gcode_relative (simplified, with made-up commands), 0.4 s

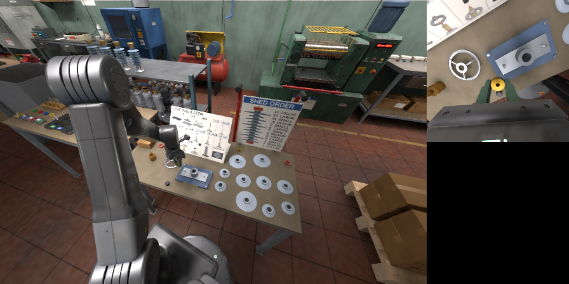R 271 -410 111, 1 1 -100, -97 23 -1, 29. Base. Head -62 45. Camera -132 -74 763, 33 -63 -71, -89 -46 0

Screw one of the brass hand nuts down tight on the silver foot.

G91 G1 X-20.5 Y-4.7 Z-28.0 A-0.1 B0.5 C4.7 S0.0
